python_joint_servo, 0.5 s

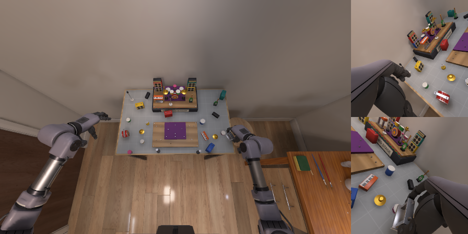R joints -13 22 105 31 -55 -16, 409 -347 895, 0 0 -100, 95 32 0, 27, tips 15 16 124, 23 72 126, 5 45 63, -12 43 56, -28 40 52. L joints -15 50 120 47 -58 1, 419 392 1031, 0 0 -100, -93 37 0, 96, tips 15 12 123, 26 -105 124, 5 -106 125, -16 -106 122, -40 -102 103. Torso joints 780. Base. Head 0 69. Camera 216 0 1707, 36 0 -93, 0 -100 0
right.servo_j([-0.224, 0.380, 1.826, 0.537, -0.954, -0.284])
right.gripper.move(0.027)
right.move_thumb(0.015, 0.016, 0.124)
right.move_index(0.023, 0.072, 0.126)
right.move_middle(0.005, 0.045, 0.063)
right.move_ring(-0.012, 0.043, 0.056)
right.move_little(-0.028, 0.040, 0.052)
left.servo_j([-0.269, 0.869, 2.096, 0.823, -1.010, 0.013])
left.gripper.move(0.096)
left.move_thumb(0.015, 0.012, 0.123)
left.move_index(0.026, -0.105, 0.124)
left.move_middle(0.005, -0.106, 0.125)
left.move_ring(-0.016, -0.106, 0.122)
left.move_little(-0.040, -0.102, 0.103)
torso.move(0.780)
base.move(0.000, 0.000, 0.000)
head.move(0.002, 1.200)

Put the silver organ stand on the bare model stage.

right.servo_j([-0.223, 0.381, 1.826, 0.539, -0.956, -0.285])
right.gripper.move(0.011)
right.move_thumb(0.017, 0.030, 0.122)
right.move_index(0.022, 0.058, 0.122)
right.move_little(-0.027, 0.039, 0.052)
base.move(-0.003, -0.004, 0.052)
